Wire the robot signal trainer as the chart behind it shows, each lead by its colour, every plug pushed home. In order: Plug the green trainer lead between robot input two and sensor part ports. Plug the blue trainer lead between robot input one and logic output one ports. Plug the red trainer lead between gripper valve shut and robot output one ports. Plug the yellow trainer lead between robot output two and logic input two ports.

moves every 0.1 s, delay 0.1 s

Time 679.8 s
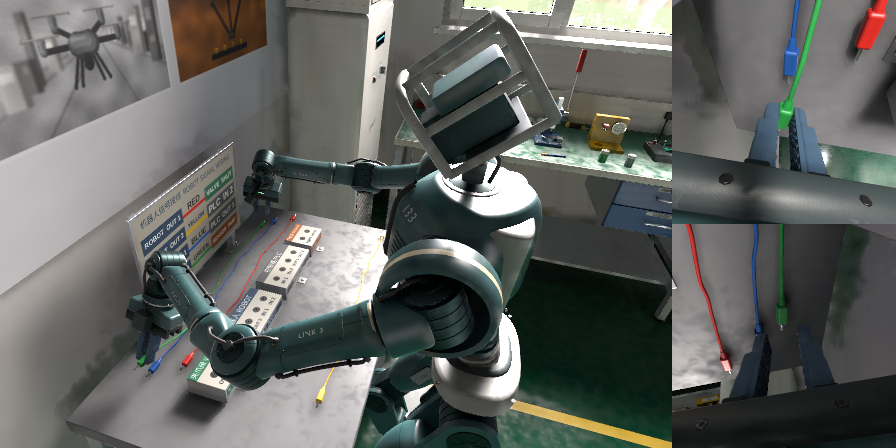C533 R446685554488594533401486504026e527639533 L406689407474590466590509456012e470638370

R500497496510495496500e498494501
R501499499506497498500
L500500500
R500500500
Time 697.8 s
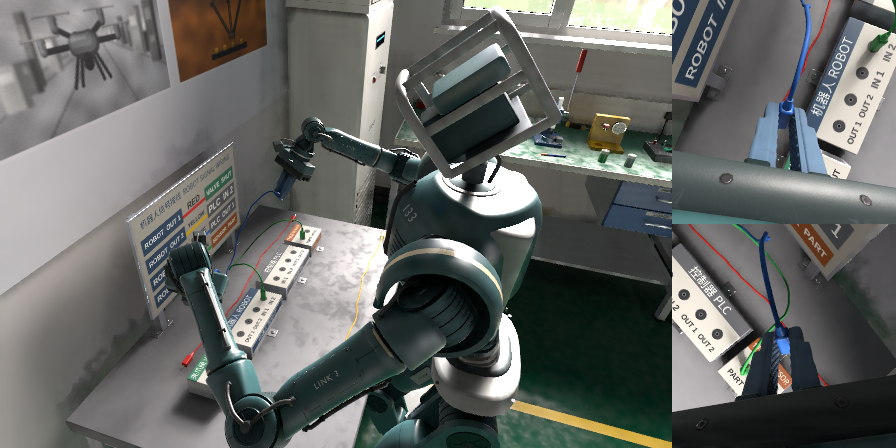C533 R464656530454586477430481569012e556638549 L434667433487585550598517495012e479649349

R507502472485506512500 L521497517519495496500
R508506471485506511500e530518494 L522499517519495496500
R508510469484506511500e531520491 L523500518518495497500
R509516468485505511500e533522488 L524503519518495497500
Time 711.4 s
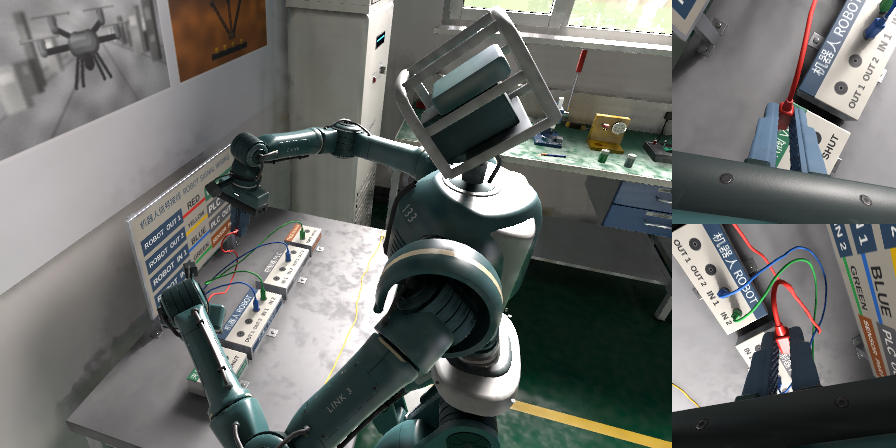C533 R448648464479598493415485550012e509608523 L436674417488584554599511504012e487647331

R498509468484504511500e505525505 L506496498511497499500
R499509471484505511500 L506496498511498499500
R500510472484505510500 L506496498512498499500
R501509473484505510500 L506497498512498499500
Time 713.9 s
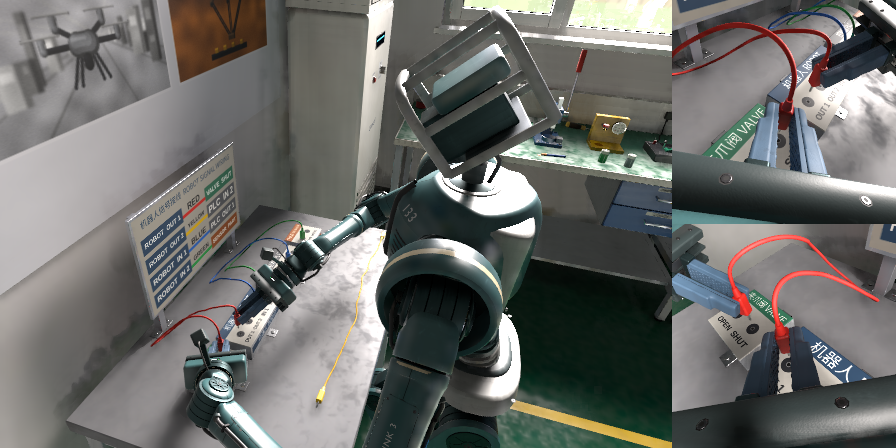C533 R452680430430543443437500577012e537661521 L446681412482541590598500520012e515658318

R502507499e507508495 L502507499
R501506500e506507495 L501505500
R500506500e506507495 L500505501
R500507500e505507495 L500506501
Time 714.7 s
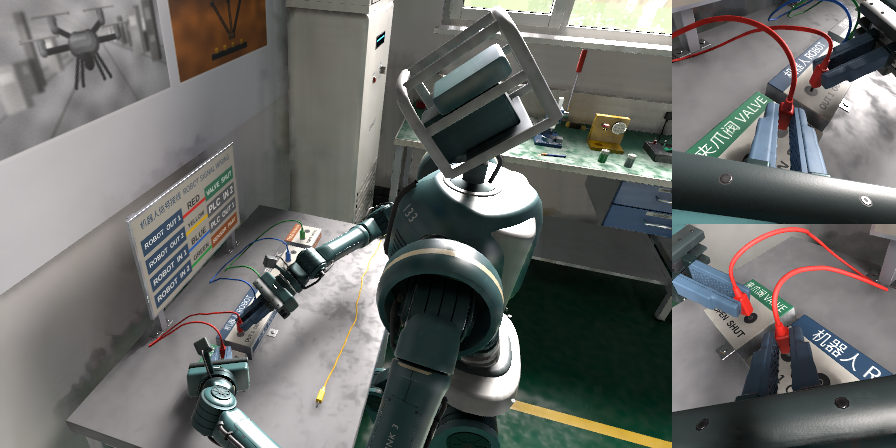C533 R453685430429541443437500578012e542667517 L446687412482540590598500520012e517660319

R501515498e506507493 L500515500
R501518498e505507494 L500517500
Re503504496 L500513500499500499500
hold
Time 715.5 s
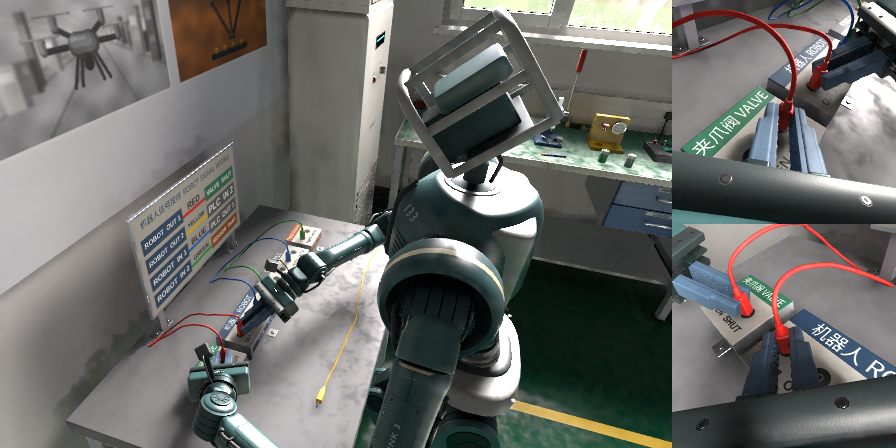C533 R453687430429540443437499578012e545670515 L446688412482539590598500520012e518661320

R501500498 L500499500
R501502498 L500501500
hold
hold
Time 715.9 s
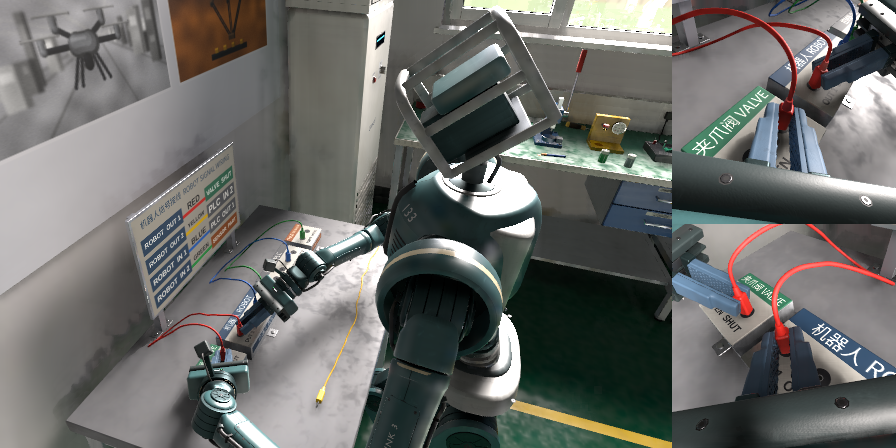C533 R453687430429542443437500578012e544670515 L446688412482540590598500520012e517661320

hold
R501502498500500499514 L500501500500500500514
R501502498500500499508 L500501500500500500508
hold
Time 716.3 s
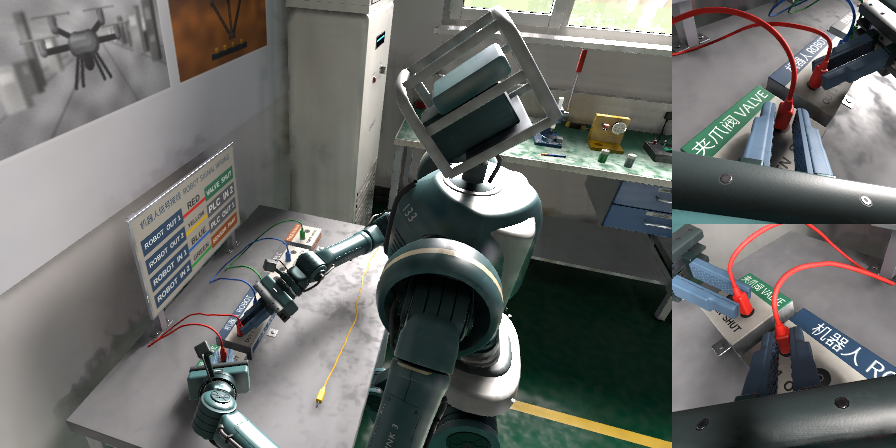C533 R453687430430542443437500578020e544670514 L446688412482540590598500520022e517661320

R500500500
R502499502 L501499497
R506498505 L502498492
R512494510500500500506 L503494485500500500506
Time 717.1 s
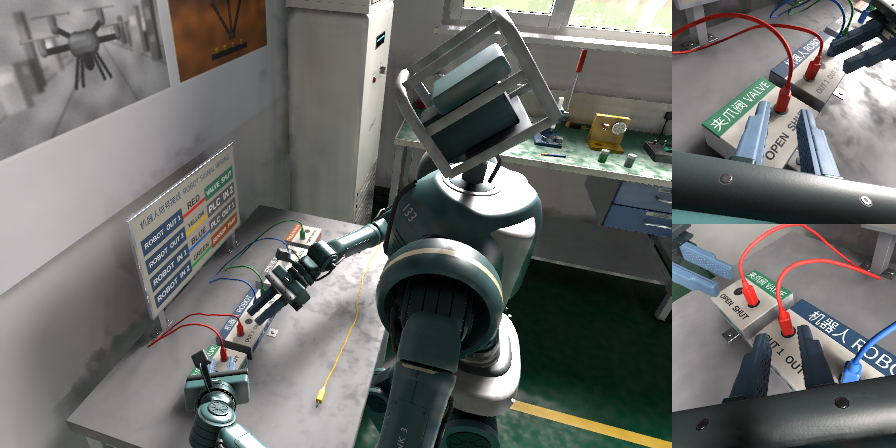C533 R461681436430542443437500578026e550669520 L448682402482540590598500520026e521656314

R512460510e497486517 L503461484
R507462506 L502463490
R503470503 L501470495
R501481501 L500482498
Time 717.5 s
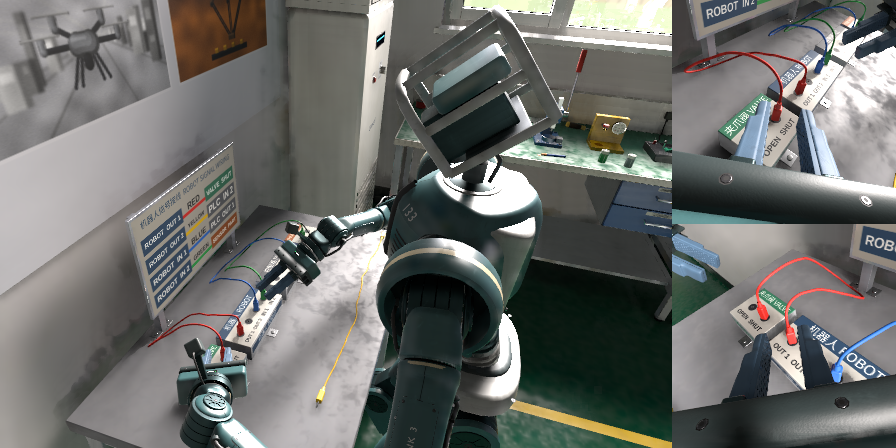C533 R465664440430543443437500578026e549663528 L449666396482540590598500520026e522644305

L500492500
hold
hold
R500500500
B498499500
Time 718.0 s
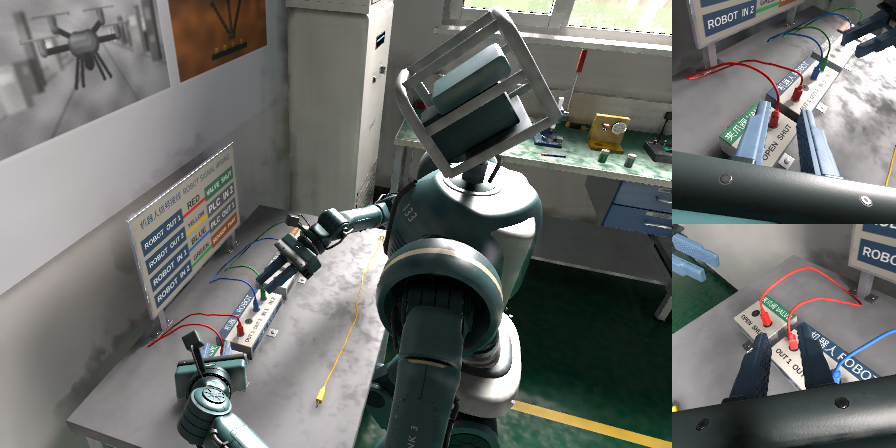C533 R466662440430543443437500577026e548663528 L449663396482540590598500520026e521643305

B490496500
B479492500
B468487500
B458483499
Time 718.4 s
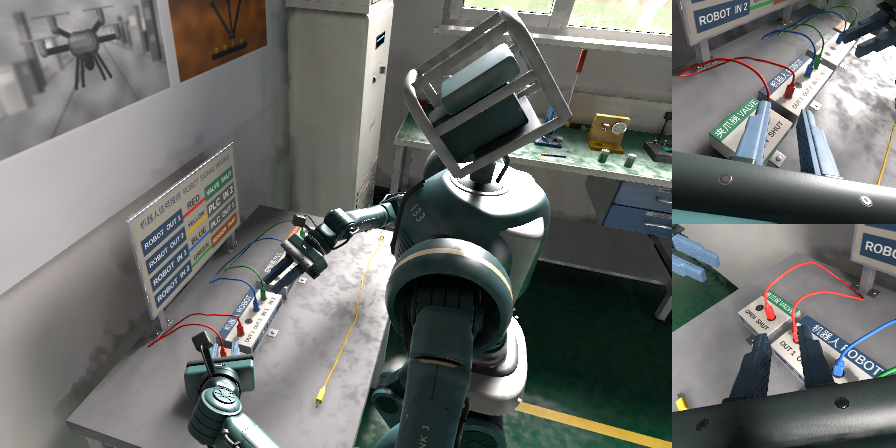C533 R473662441430543443437500577026e556663529 L457664397482540590598500519026e530643305

B450479499
L501499500 B444476499
B440475500
R500500500 B437474500
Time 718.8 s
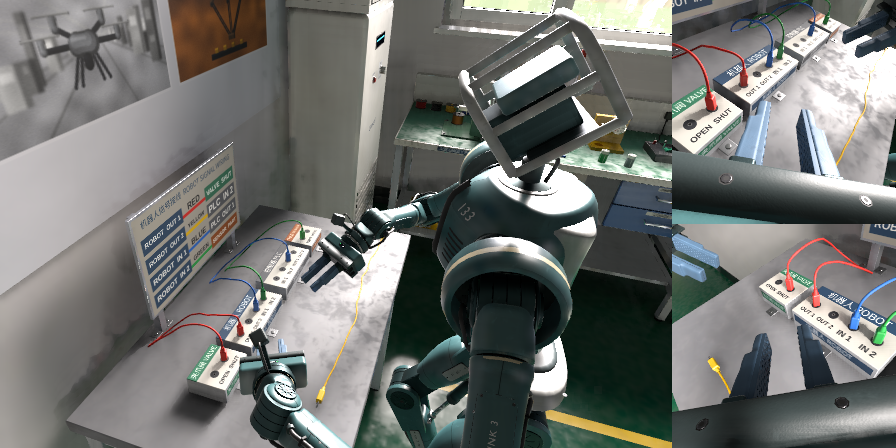C533 R494662443430543443437500578026e574663531 L478663400482540590598500519026e547643307

B437474500
B440475499
B444477499
B451480499
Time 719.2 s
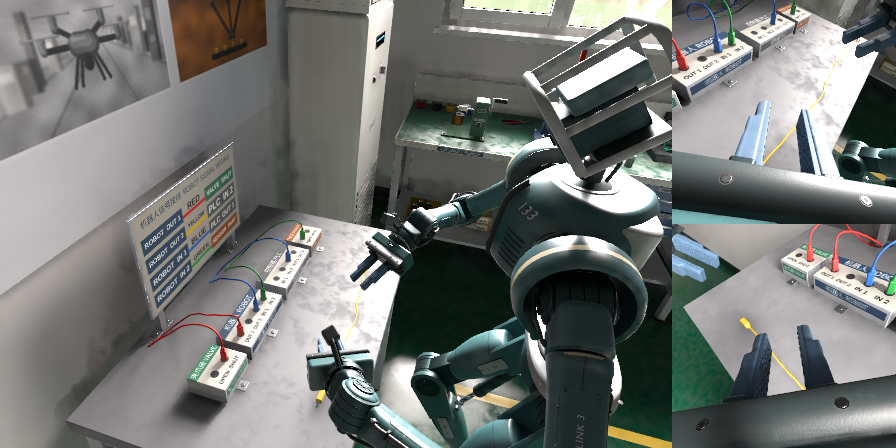C533 R523662446430542443437500578026e602663533 L506663403482540590598500519026e575643310

B459483500
B468487500
B479491500
B490496500
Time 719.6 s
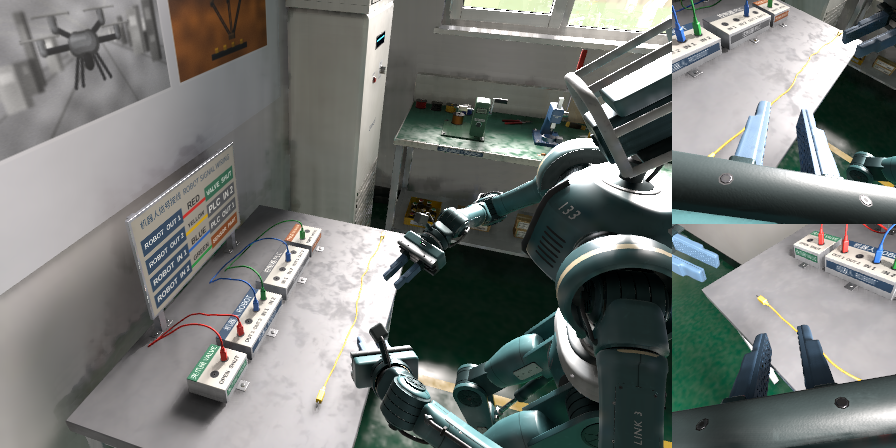C533 R541662448429542443437500578026e624663535 L525663404482540590598500519026e596643312

hold
hold
hold
hold
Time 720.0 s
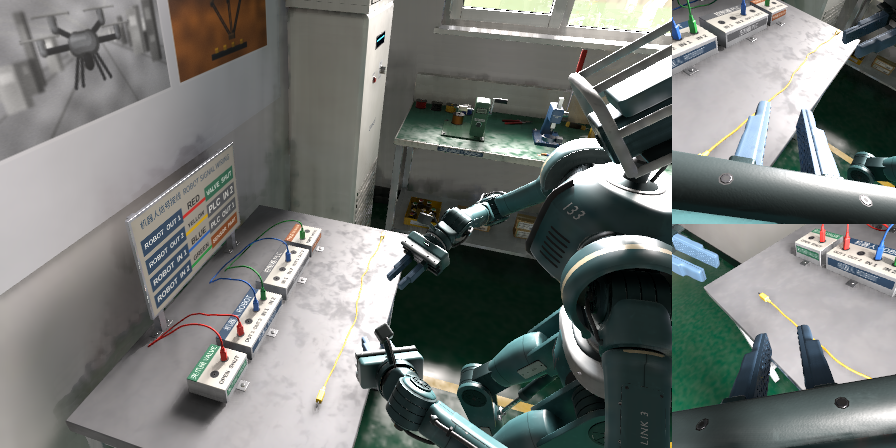C533 R541662448430543443437500578026e624663535 L525664404482540590598500519026e597643312

R501502508503499498500 L499502501496501500500
R501504516507498496500 L497505501492502501500
R501506527511497493500 L495507502487503501500
R501508533513496491500 L493509502484503502500
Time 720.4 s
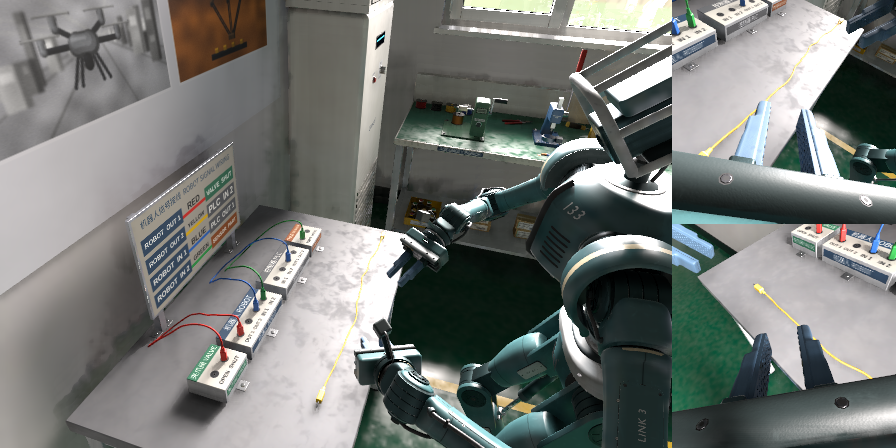C533 R542664454434551446435496576026e623657540 L524665405484549586599503516026e592640312

R502509537515496491500 L492509501482503502500
R502509538515496490500 L492510501481504502500
R503509537515496490500 L492510501482504502500
R503509537515496490500 L492510501482503502500
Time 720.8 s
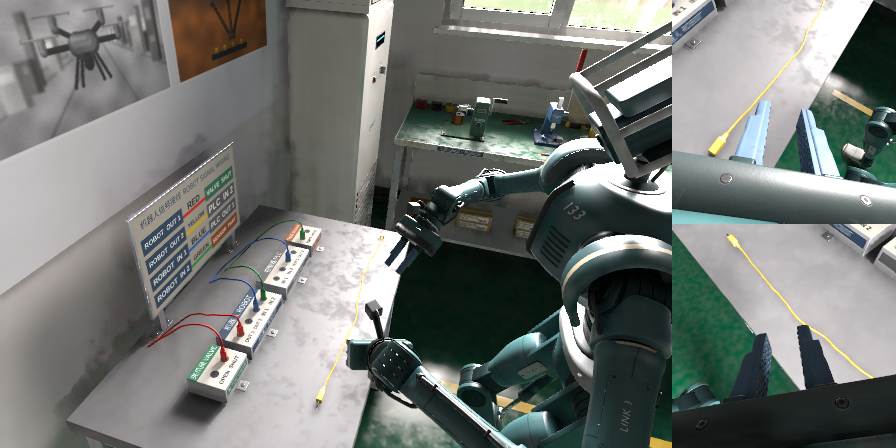C533 R543667467444568453430491571026e622649547 L521669405486567573599508511026e585638314

R503509538516495490500 L492510500481503502500
R503508538516495490500 L492509500481504502500
R503509538516496490500 L492509500482504502500
R503509539515496490500 L492509500482504502500
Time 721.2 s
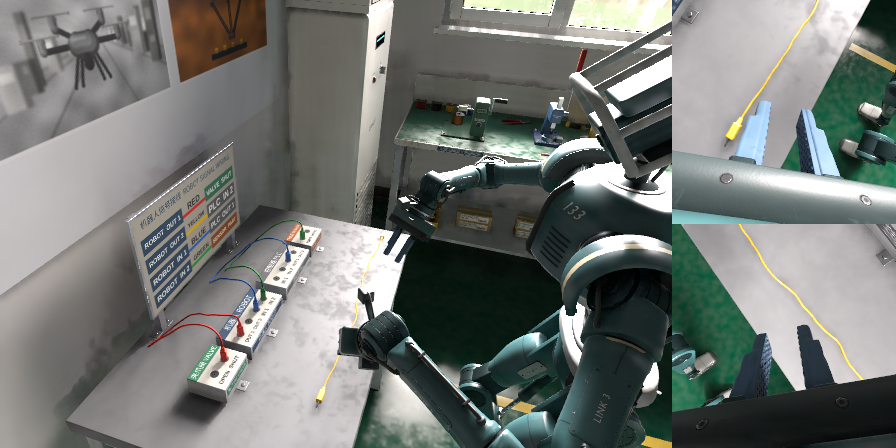C533 R544671483457584467424485563026e621640552 L518673405488584553599513503026e576640321

R503509539515496490500 L492509500481503502500
R503509538515496490500 L492509500481503502500
R503509538516495490500 L492509500482504502500
R503508538516495491500 L492509500482504502500
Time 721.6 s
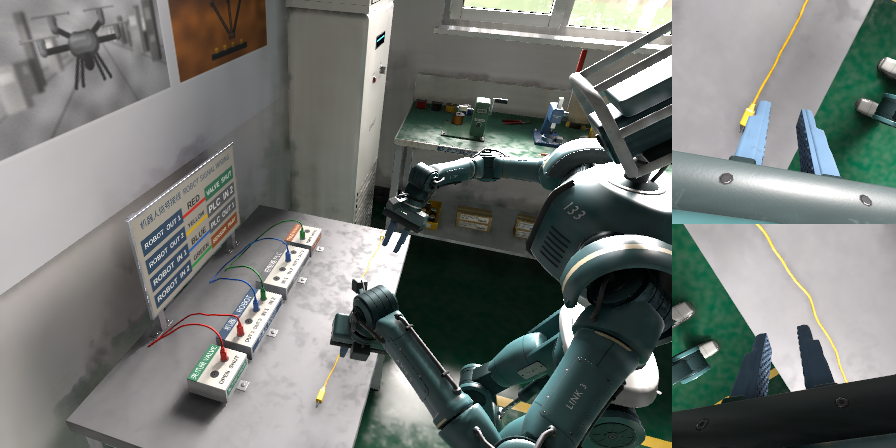C533 R545675501473595487417484553026e619634554 L514677405487595527599515493026e565642332

R504509539516496491500 L492508500482504502500
R504509539516496490500 L492508500481503502500
R503508539516496490500 L491508499481503502500
R503508538515496490500 L491508499482504502500
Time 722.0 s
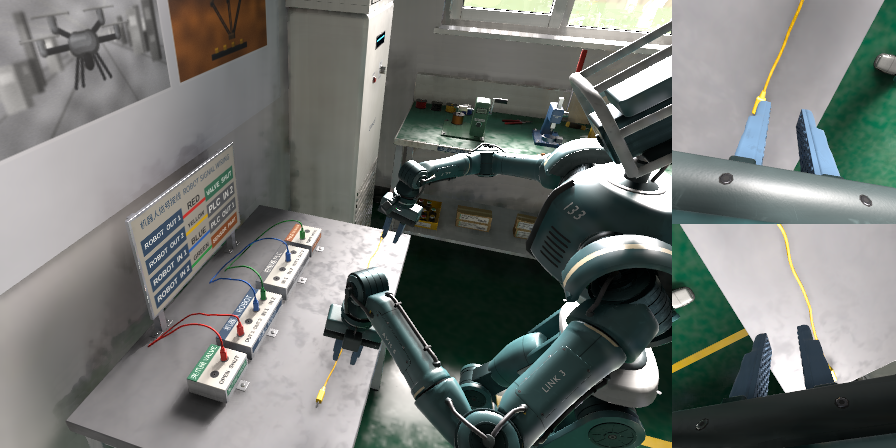C533 R547679517487599508411484544026e617631554 L511681405486599501598514484026e557642342

R504508539515496490500 L491508500482504502500
R503508539516495491500 L492508500482504502500
R503508539516495491500 L492507500482504502500
R503507537515496491500 L492507500482503502500
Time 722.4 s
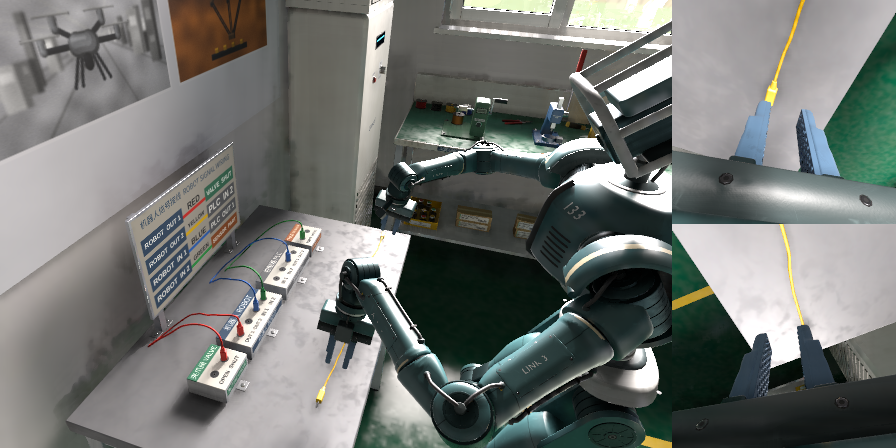C533 R548683534499596530407488534026e615629553 L507684405483596476596511475026e552641353

R502505530512497492500 L493506500485503502500
R502504522509497494500 L495504500489502501500
R501502512505498497500 L497501500495501501500
hold
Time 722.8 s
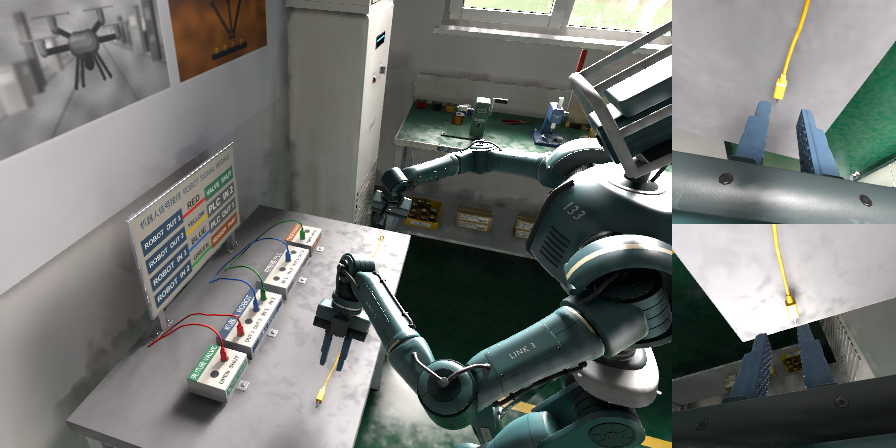C533 R549684543505591542405492529026e613628553 L505686405481590462595508471026e550641359

hold
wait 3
R499500499
hold
hold
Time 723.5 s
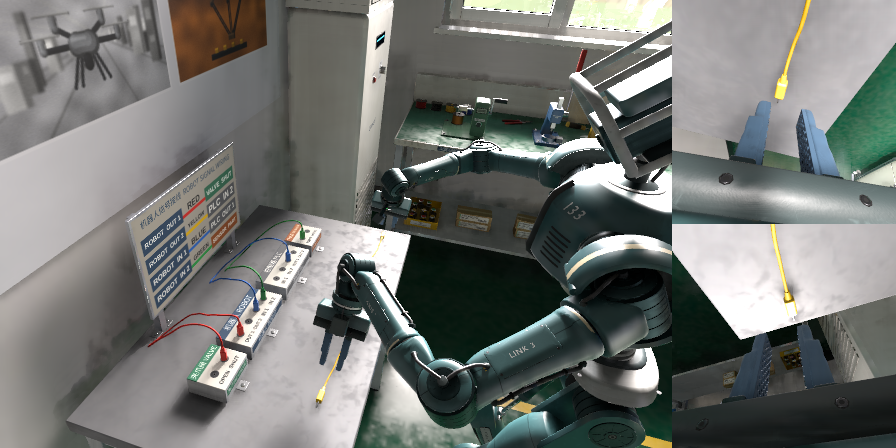C533 R548684543505591542405492529026e613628553 L505686405480590462595509471026e550641359

hold
R499508504 L497508496
R498517508501500500500 L495516493500499500500
R497527511501499500500 L492525489e503504497
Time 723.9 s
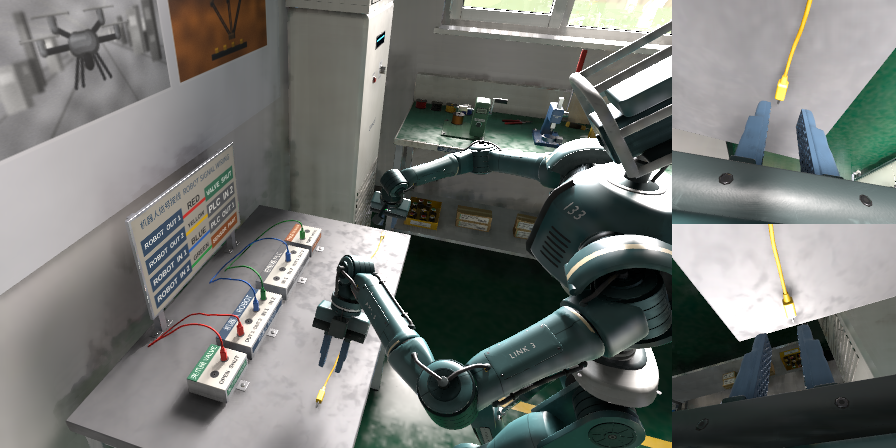C533 R548688545506590543405492529026e613629552 L504689403480590462595509471026e550642359

R496531513 L491528488500499499500e503504497
R497529513 L493526489e503505498
R499521510 L496520492
R501514506 L497513494
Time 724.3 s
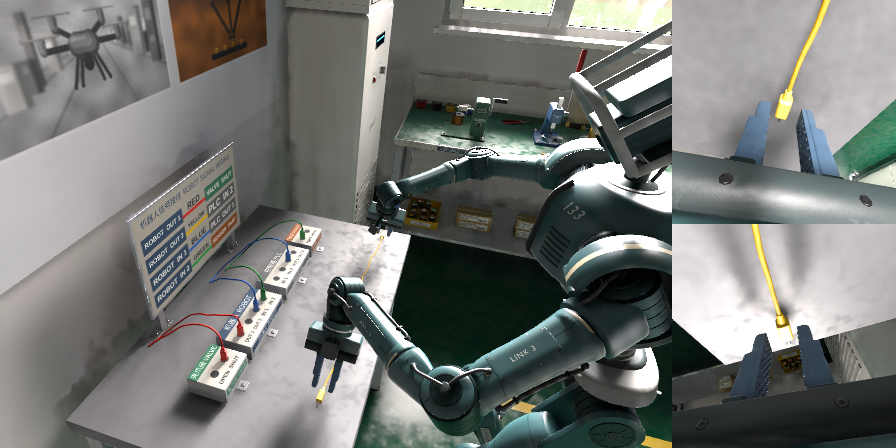C533 R547699549505590543405492529026e613633551 L501699399482590461596507472026e552644358

R501509504 L498509496
R500505503 L499505498
hold
hold
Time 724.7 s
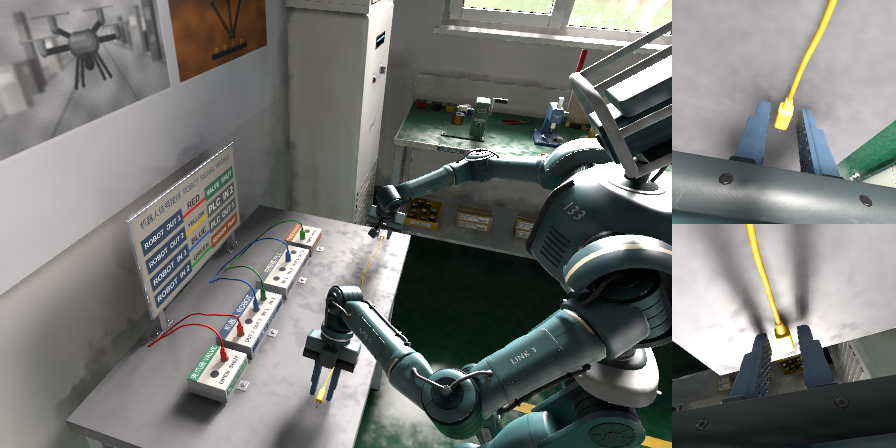C533 R547702551505590543405492529026e613633551 L500702398481590462596508472026e552645358

R500500500500500500474 L500500500500500500474
hold
hold
hold
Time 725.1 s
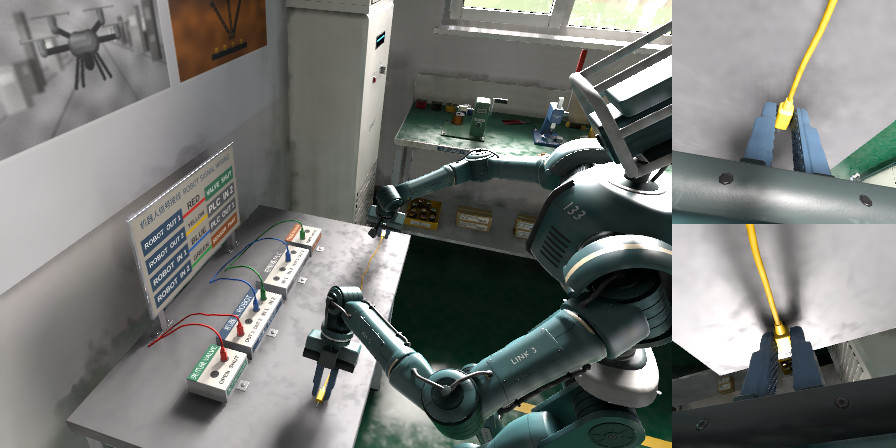C533 R547702551505590543405492529012e613633551 L500702398481590462596508472013e552645357

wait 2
R500498500 L500498500
R500489500 L500489500
R500479500 L500479500
R500474500 L499473500
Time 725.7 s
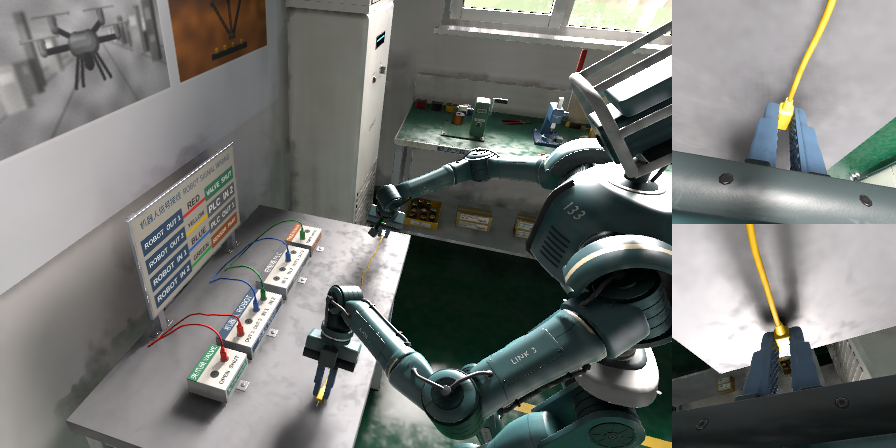C533 R547699550505590543405492529012e614632552 L500699398481590462596508472012e552643357

R500475500 L499474500
R500484500 L500484500
hold
hold
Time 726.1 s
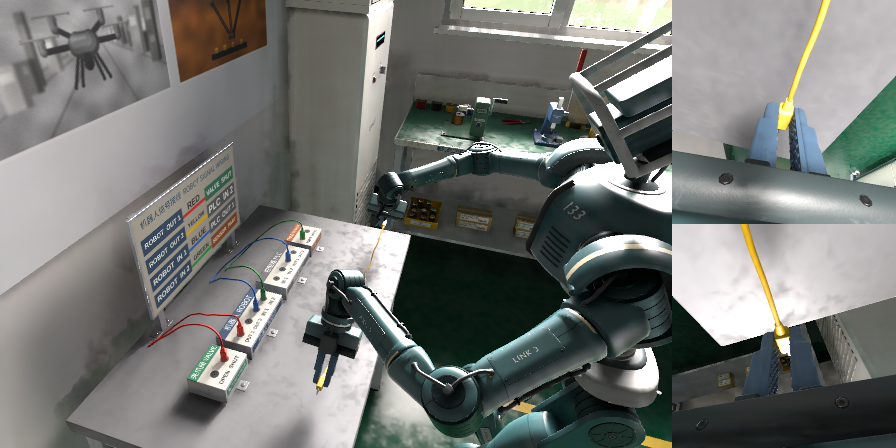C533 R547690551505590543405492528012e614629553 L500690398481590462596508472012e551641356

hold
hold
hold
L499500501
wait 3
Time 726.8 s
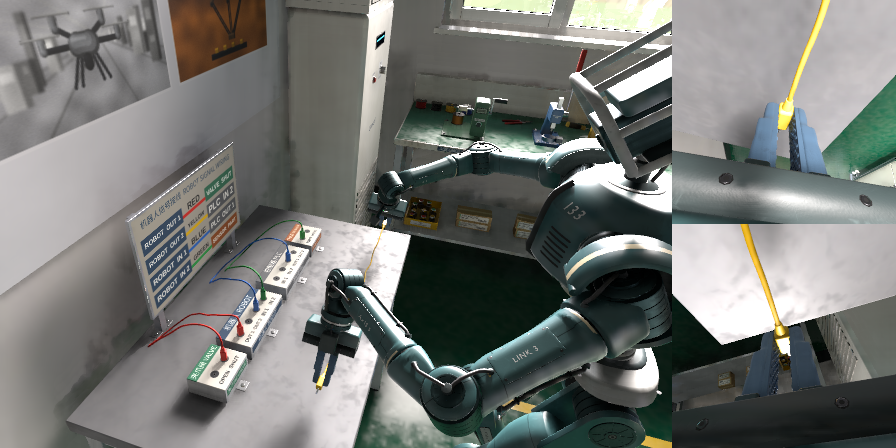C533 R547690551505590543405492529012e614629553 L500690398481590462596508472012e551641356

R496493497498501503500 L498493502503498501500
R492485493495503505500 L496485505507496502500
R487476489491506509500 L493477508512494502500e498491493
R483472486489508511500 L491473510515493503500
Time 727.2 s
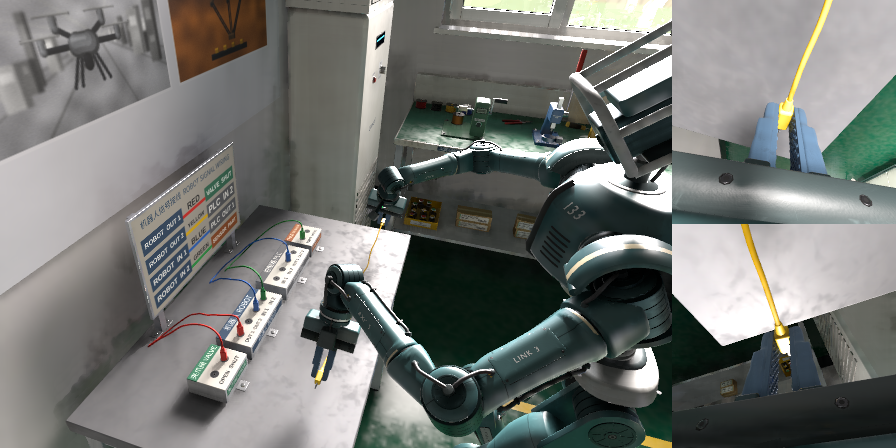C533 R544685548500593536407487533012e614627554 L498685400481593469597512478012e550639355

R480471484487508512500 L489472512517492503500
R479475482487508512500 L488476514517492503500
R477479481488508513500 L487480514517492503500
R476482480488508513500 L487483515517492504500
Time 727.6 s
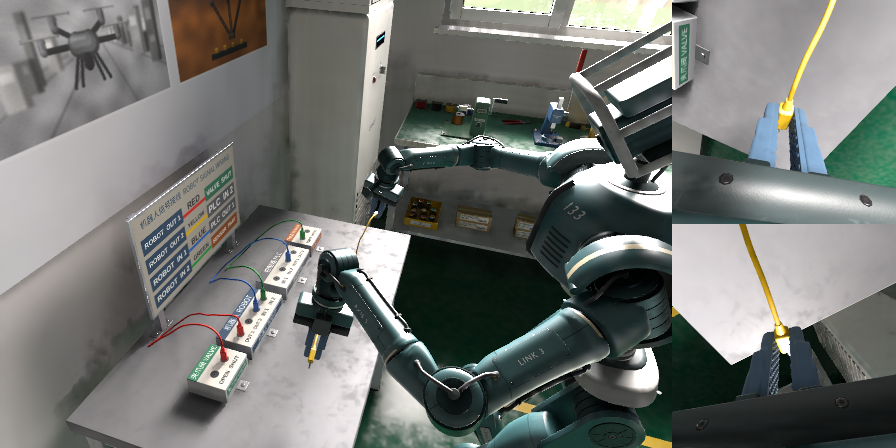C533 R537675542489597522413480546012e614626554 L494676405479597488598520491012e550637353

R475485480487508512500 L486485515517492504500
R474488480487508512500 L485487515517492503500
R473491479488508513500 L485489516517492503500
R473492478488508513500 L485491516517492503500
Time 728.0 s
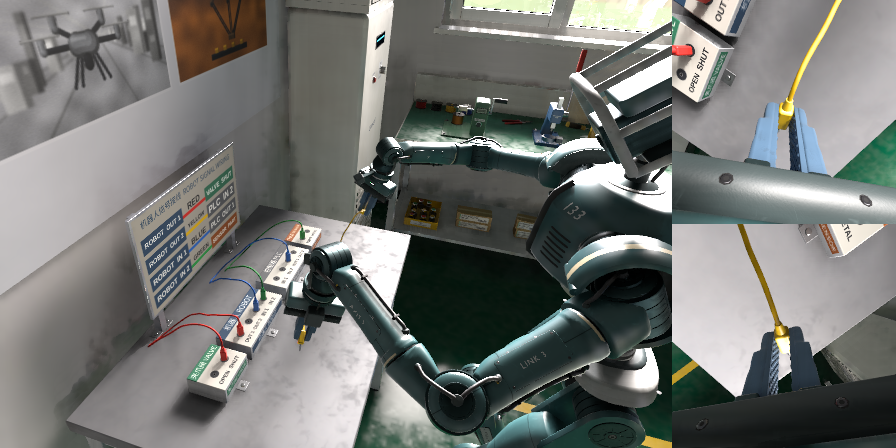C533 R526669533474596506424475559012e612626553 L488669411475596509597525508012e550638353

R473493479488508513500 L485492516517492504500
R472493479488508513500 L484492516517492504500e502504500
R471494478488508513500 L483493517517492504500
R471494477487507513500 L482494516517492503500
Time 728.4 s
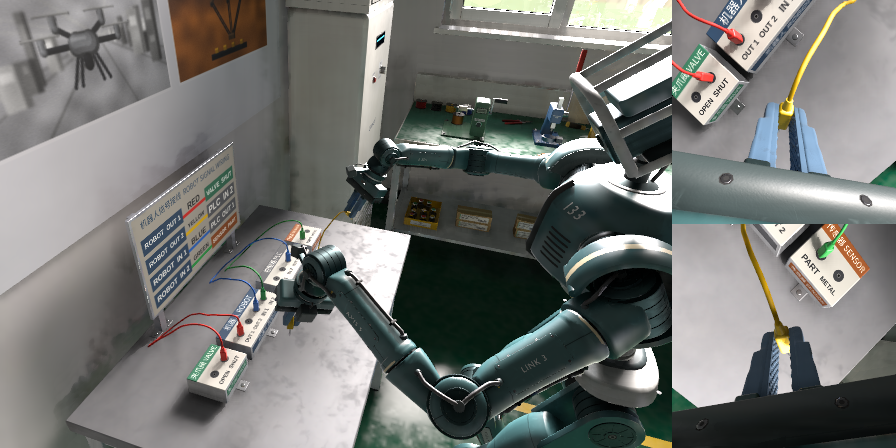C533 R513666523455589493438474574012e609630549 L480665419467589531593525527012e551640354

R470495477487507513500 L483496517517492503500
R470496477488508512500 L482496517517492504500
R469497476488508513500 L481498518517492504500
R468499476488508513500 L480499517517492504500
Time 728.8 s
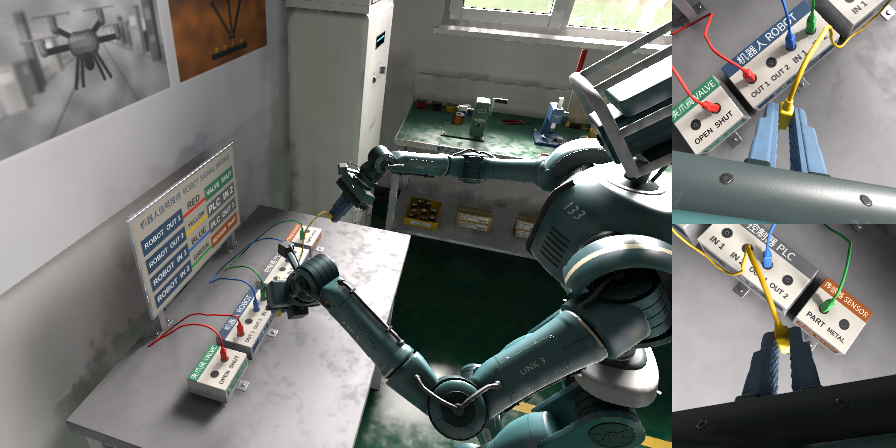C533 R502664515441579484449478583012e606633546 L474664425459579545588522541012e552644356

R467502475488508513500 L480501519517492504500
R465503474488508513500 L479503519517492504500
R464506472488508513500 L478507520518492503500
R463509471488508513500 L477510519517492503500
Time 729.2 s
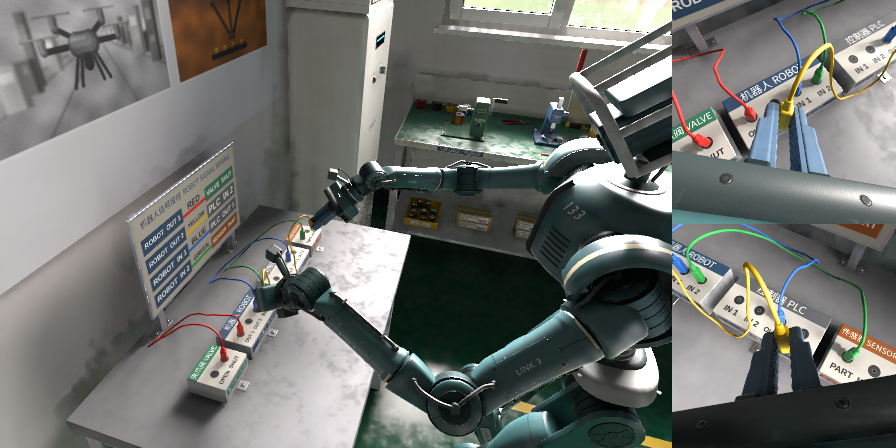C533 R486665503424561479465488593012e599641535 L464665434449562559581512557012e554650363

R464513472488508512500 L478514519516492504500
R468516475489507511500 L479517517515492504500
R478521483493505509500 L485522513512494503500e504509516
R488524491496503506500 L491524507508496502500
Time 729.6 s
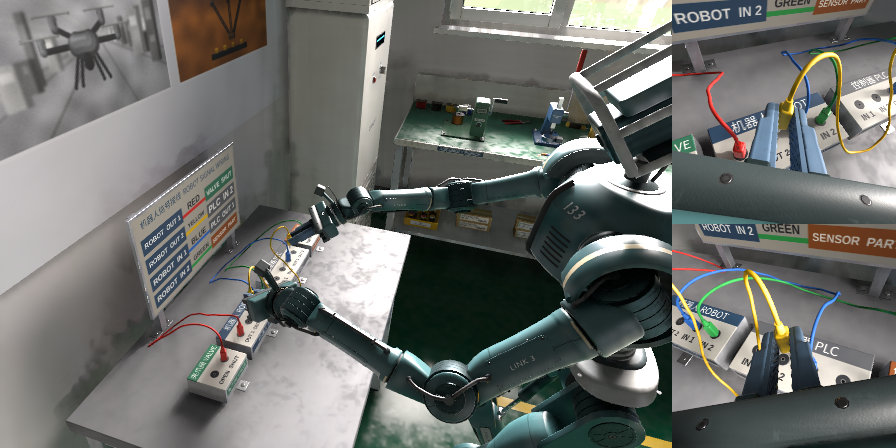C533 R473671492414546479475498597012e593648522 L456673440440546565574502567012e556654371

R496522497497502503500 L497522503505498501500
R499516499498501502500 L499516501
R500510501 L500509500
R500504500
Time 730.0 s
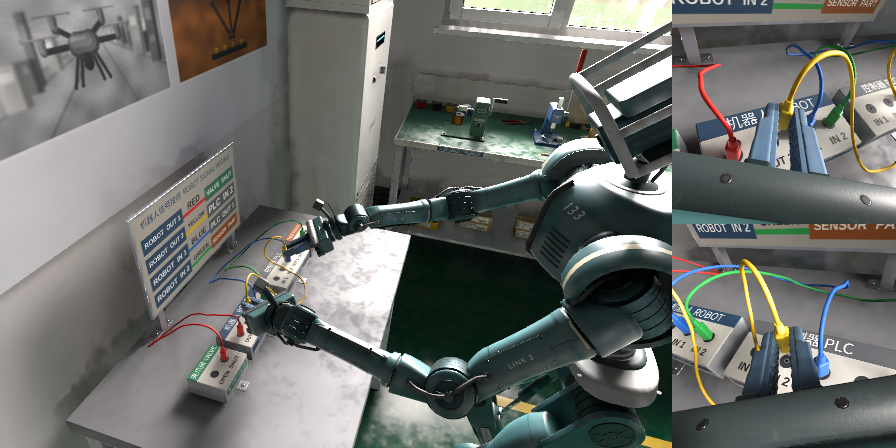C533 R471678492412542479477500597012e593650519 L455679441438543566573500568012e557656374

hold
hold
hold
R499503498 L500502499501500501500
R497506496 L500505498
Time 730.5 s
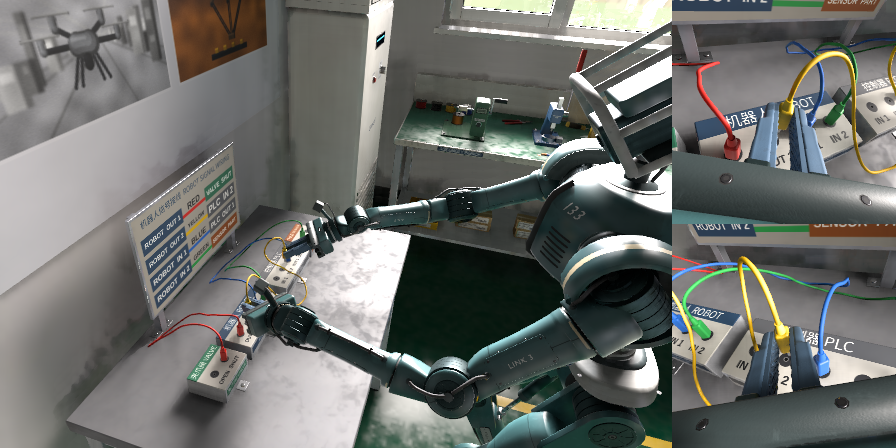C533 R471679492412542479477500597012e593651518 L455680441438542566573500568012e557656374

R496508494 L500508497502500501500
R496508495 L499507497
R498507497 L499506498501500501500
R500506499 L500506499
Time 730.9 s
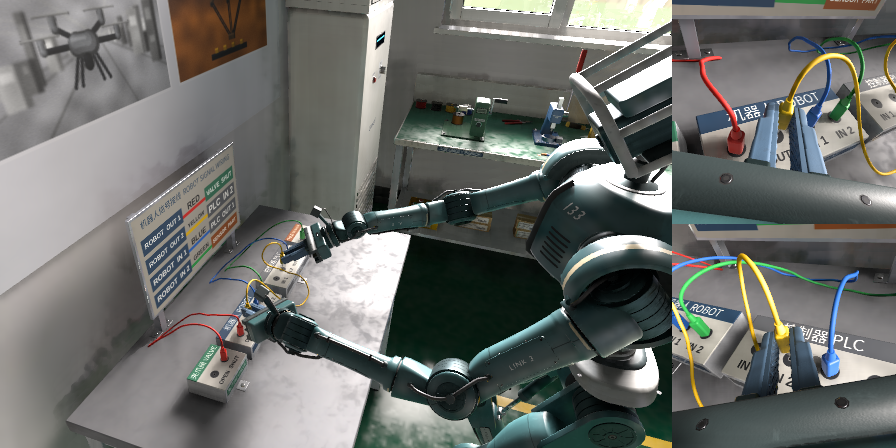C533 R470682489412542479477500597012e592650515 L454683440437540567573500568012e558658374

R500507501 L500506500
R500507500 L500506500
R500507500 L500507500
R501509500 L500509500
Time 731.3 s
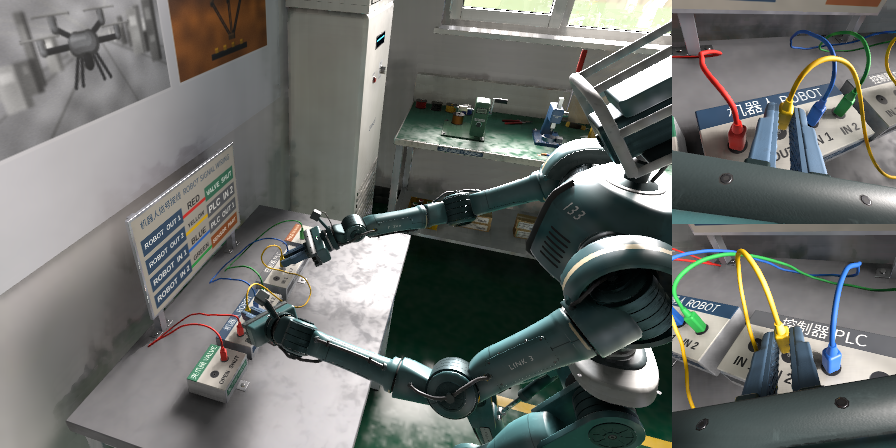C533 R470685490412542479477500597012e592651514 L455685440437540567573500568012e558658375

R500512500 L500512501
R500514500 L500514501
R500514500 L500515501
R500517500 L500517501
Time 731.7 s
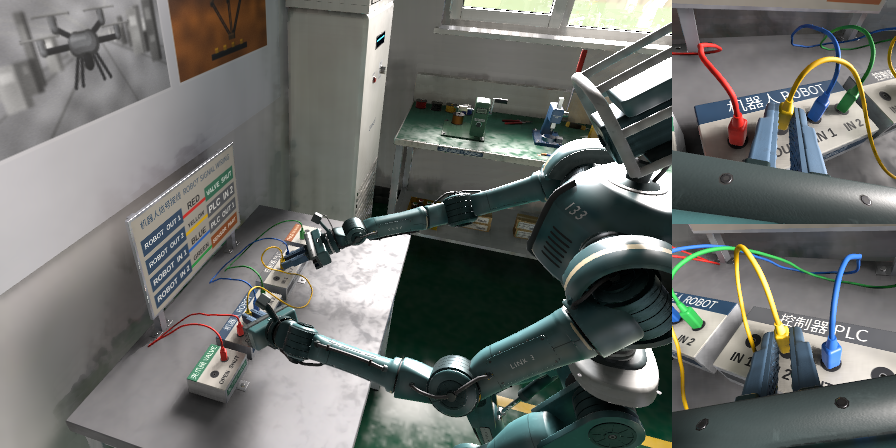C533 R470687490411540479477500597012e591651514 L455687440437539567573501569012e559658376

L500517501
L500513501
R500509500501500497500 L500509501
R500505500 L500505501
